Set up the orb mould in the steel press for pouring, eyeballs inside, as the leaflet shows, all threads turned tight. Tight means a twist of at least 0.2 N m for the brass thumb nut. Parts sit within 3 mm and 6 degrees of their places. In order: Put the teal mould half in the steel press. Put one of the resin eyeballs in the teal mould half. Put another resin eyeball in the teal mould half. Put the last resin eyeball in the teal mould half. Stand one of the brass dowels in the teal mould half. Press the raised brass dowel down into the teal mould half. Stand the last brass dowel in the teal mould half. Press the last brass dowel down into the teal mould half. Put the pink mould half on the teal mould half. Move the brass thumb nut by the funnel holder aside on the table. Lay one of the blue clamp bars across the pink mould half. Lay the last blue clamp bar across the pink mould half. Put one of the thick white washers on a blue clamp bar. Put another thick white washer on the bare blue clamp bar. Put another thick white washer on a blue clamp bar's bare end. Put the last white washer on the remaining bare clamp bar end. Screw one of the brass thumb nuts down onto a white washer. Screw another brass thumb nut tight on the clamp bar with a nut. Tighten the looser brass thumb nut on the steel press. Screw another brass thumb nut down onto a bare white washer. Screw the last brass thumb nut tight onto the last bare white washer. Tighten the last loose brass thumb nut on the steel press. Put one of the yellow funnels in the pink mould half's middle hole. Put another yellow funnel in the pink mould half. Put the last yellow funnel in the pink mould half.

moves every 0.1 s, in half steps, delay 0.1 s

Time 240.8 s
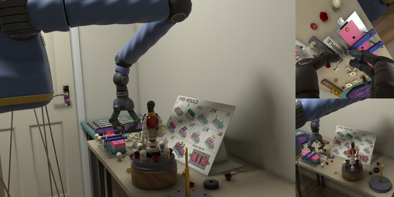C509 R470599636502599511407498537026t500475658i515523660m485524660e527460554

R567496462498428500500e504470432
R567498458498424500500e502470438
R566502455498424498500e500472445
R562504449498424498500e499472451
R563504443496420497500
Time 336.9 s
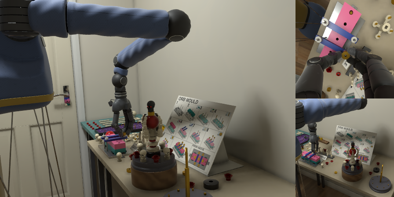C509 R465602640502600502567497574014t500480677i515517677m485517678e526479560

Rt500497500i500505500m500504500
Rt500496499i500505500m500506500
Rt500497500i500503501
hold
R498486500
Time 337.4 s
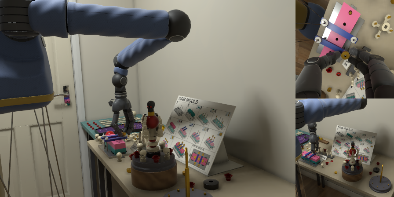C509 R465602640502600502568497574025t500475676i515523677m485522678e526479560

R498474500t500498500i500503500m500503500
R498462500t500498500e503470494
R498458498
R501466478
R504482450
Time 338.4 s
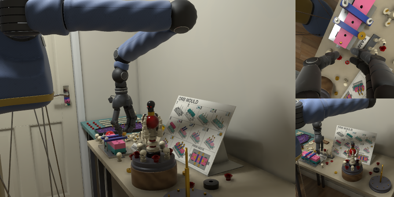C509 R468595618501600502566498575031t500473677i515526678m485526678e529472538

R512534393498496500500e493524373
R510534394498496502500e487520373
R511534392e480520365
R512528393498498500500e472518366
R510524396498496500500e468512366
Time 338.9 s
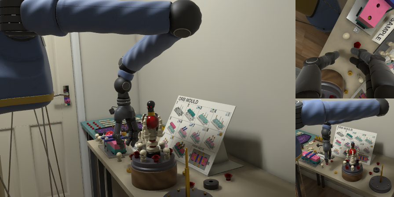C509 R472604589500600501564499577031t500473677i515526678m485526678e527477506

R508520408e465506383
R508516424e465506399
R504512450e474502429
R502508472e483502455
R502504490498498500500
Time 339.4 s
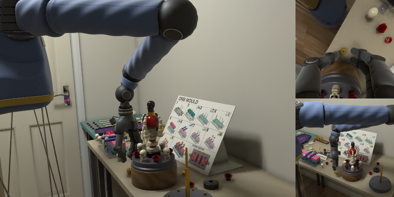C509 R475610567500600500562500578031t500473677i515526678m485526678e519480480

R498500498
hold
hold
hold
hold
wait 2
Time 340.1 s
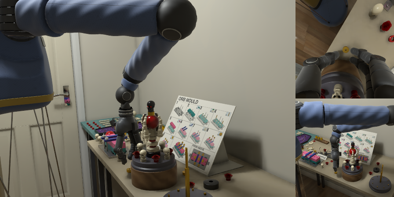C509 R475611565500600500562500579031t500473677i515526678m485526678e518480478

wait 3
R497506504
R497518506
R497530506
R497538504
R496536501
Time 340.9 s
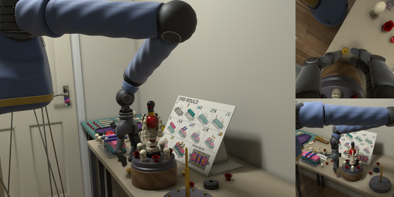C509 R475616566500600499562501579031t500473677i515526678m485526678e518484480

R498528500
R498518500
R496510501
hold
hold
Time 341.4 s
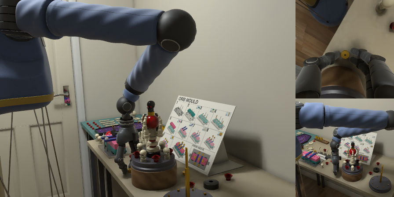C509 R475622566500600499562500579031t500473677i515526678m485526678e518488480

Rt500505500i500496500m500497500
Ri500495500m500496500
Rt500505500m500496500
Rt500505500i500495500m500496500
Rt500505500i500495500m500496500
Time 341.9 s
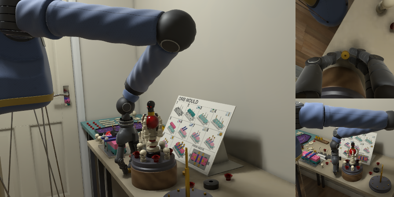C509 R475622566500600500562500579022t500478677i515522678m485523678e518488480

Rt500505500i500495500m500496500
Rt500501500i500495500m500496500
Rt500503499i500499500m500499500
Rt500507497i500496498m500496498
Rt500512495i500494497m500494497
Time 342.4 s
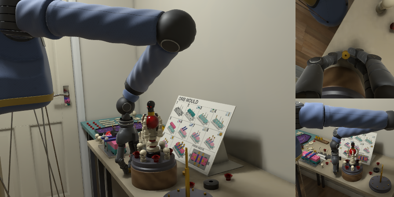C509 R475622566500600500562500579016t500481677i515518678m485520678e518488480

Rt500512495i500492497m500492497
Ri500491497
hold
hold
R498484502
R498472502500496500500e499480492
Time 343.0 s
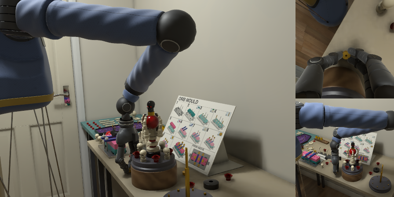C509 R475622566500600500562500579013t500483676i515517678m485519677e518488480

R495468507500478500500e505474497
R492470515500458500500e509476509
R488476526500434500500e512486526
R483482534500412498500e516492539
R480486539502400500500e515492549
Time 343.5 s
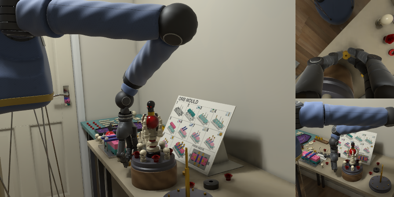C509 R474616569500600500537500593013t500483676i515517678m485519677e520483483

R480486539500398500500e519488549
R479484541500396500500e516492553
R479484541502394500500e513490549
R480482539502394500500e513484547
R480480537502394500500e511482548
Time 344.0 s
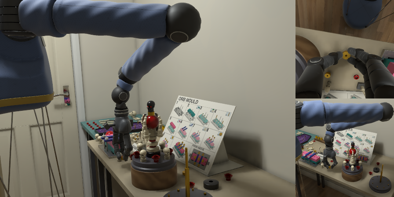C509 R469612579500600500445499584013t500483676i515517678m485519677e525481499

R480480539500394500500e512484554
R480480539500394500500e512482552
R480478539502396500500e507482550
R480476539502394500500e507480548
R480478537500394500500e509480550
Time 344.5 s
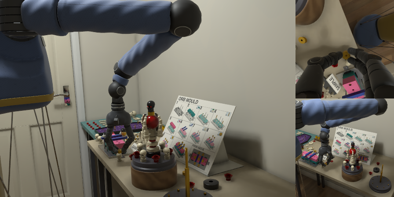C509 R464607590499600500400499492013t500483676i515517678m485519677e528475519

R480476537500394500500e506478554
R480478537500394500500e506478552
R480478535500394500500e502478551
R482476538500394500500e500476553
R480478537500394500500e500476555
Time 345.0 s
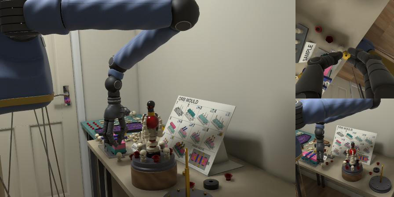C509 R460602599499600499443499418013t500483676i515517678m485519677e529470533

R480478537500394500500e498478554
R480480539500394500500e496478550
R480482539500394500500e494480550
R480480539502394500500e493478547
R478486539500394500500e493484545
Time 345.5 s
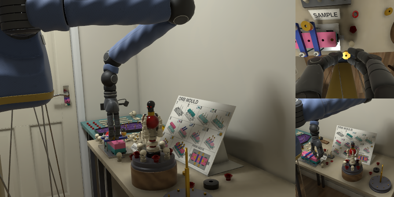C509 R455597610501600498546498411013t500483676i515517678m485519677e527463553

R480482539502394500500e488478549
R478490541500394500500
R479490541500394500500
R479492541502396500500
R480496537502400500500e491492533
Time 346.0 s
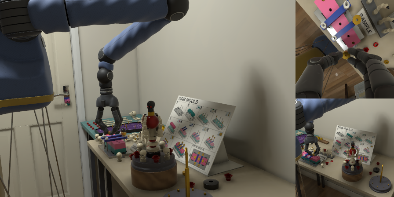C509 R450594619502600499597498478013t500483676i515517678m485519677e525458565

R481498531502416500500e489492533
R484500528502434500500
R489504521502454500500
R494504513500472498500
R495502505500486498500
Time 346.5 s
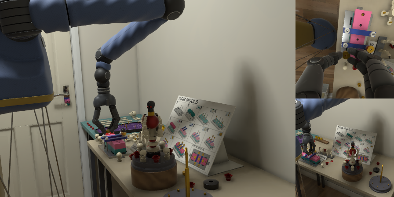C509 R446594628502600501588498548013t500483676i515517678m485519677e522457575

hold
Rt500509497i500490496m500492497
R498498502
hold
hold
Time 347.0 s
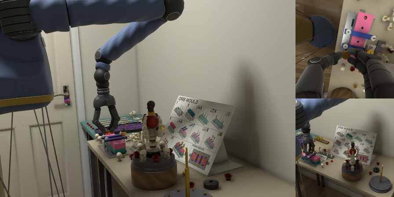C509 R446595628502600502586497551013t500483676i515517677m485519677e522457575

hold
hold
hold
R496498499
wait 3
R493500507
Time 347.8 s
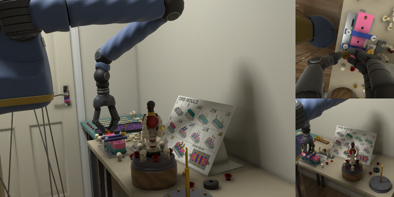C509 R446595628502600502586497551013t500482676i515517677m485519677e522457575

R488502514
R487506518500500502500
R487510516
R493512509
R495508503
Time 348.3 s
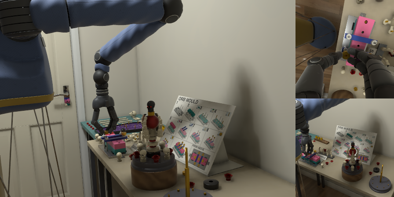C509 R444597631501600501586498551013t500482676i515517677m485519677e521460578

hold
hold
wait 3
R498500502
R498500502498498500500
R498502502
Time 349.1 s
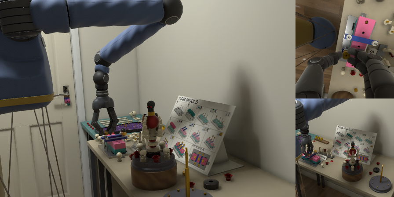C509 R444598631501600501586498551013t500482676i515517677m485519677e521461579

R498502502
R498504500
R498504500
R498504500
R498506502
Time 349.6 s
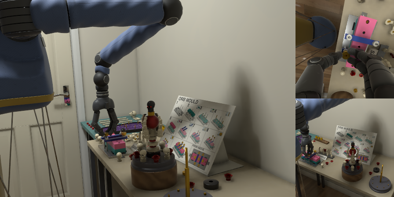C509 R444599631501600501585498552013t500482676i515517677m485518677e521462579

R498506502t500509497i500493498m500495499
R498506502t500507498i500494498m500496499
R498504502
R498504502t500508497
Rt500509496i500493497m500495498
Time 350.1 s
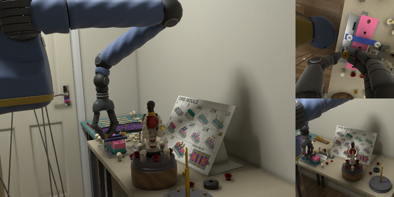C509 R444601631501600501585499552013t500482677i515517677m485518677e521463579

Rt500511496i500492497m500494498
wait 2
R498500502500524498500
R498500502500550498500
R498500502500572498500
R499500504500588500500e503512494
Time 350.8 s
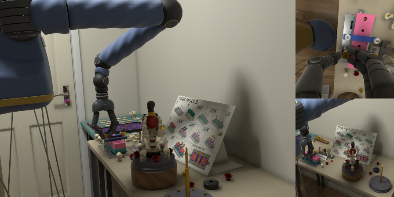C509 R444601631502600501593498537012t500482676i515516677m485518677e521465579

R499500504500598500500
R499500504498598500500
R499500504498598500500
R500500502498598500500
R500500502498602498500e503518490
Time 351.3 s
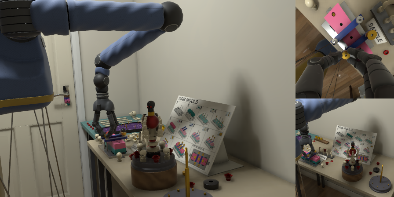C509 R444601632502600499589498455013t500482676i515516677m485518677e521469579

R500500502498604498500
R500500502498602500500
R502500500500600500500e508520473
R502500500500602500500
R500500500498600500500
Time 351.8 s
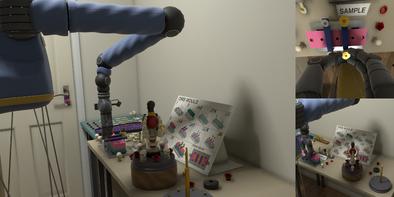C509 R445601633500600498508498400012t500482676i515517677m485518677e523475574

R500500500498602500500
R500500500498602500500e506518477
R500500498498600500500
R498500498498600500500
R498500498500600500500
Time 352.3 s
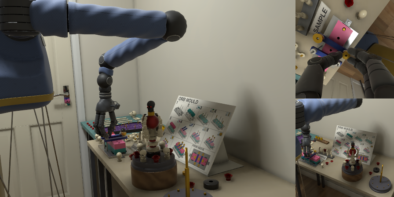C509 R445601632498600498431497427012t500483676i515517677m485518677e524479570

R498500498500600500500e502522476
R498500498498600500500
R496500499498600500500
R496500499498598500500e503520480
R496500499500596500500
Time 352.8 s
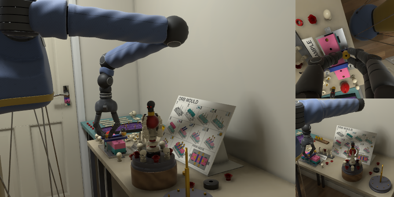C509 R445601631497600500402497519012t500483676i515517677m485518677e524485564

R496500499500594500500e502506486
R496500499500590500500e499472508
R496500501498590500500e500474510
R496500501498592500500
R496500501500594500500e499516492
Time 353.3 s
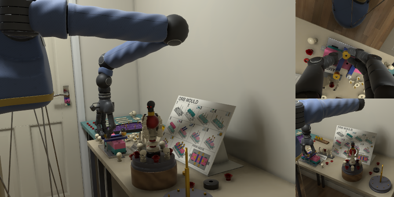C509 R445601631499600502442498582012t500483676i515517677m485518677e524483565

R496500501500594500500
R495500503500594500500e501510496
R495500503500586500500e500500502
R497500504500570500500e500468514
R497500504500552500500t500507497i500494498m500496499
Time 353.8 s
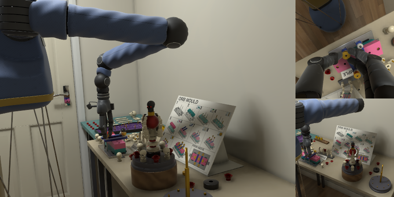C509 R444601631500600503522497597012t500483676i515517677m485518677e524485566

R497500504498528500500t500502500i500499500m500499500e499488508
R500500502500512500500t500499500i500501500m500501500
R500500502500504500500t500498500i500503500m500503500
Rt500497500i500504500m500504500
Rt500497500i500504500m500504500
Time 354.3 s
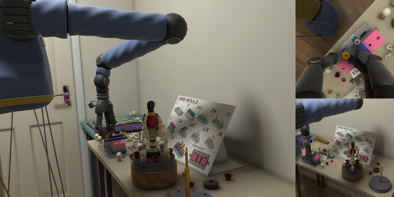C509 R444601631501600502547498588016t500481677i515518677m485519677e524481568

Rt500497500m500502500
Rt500497499m500499500
R498498500500494498500i500501500m500500501
R498498500500472498500t500498500i500501501
R498496500500448500500m500501501e503490490
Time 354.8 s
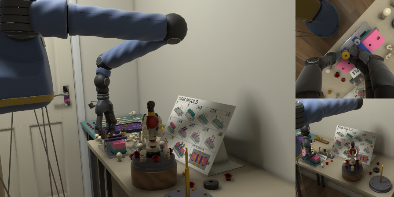C509 R444601631501600502545497589023t500476676i515522677m485522677e524481569

R500496500500426500500m500501500
R502494502500410500500i500501500e503484490
R500496502500406500500
R500496502502404500500e501482492
R500498502502406500500
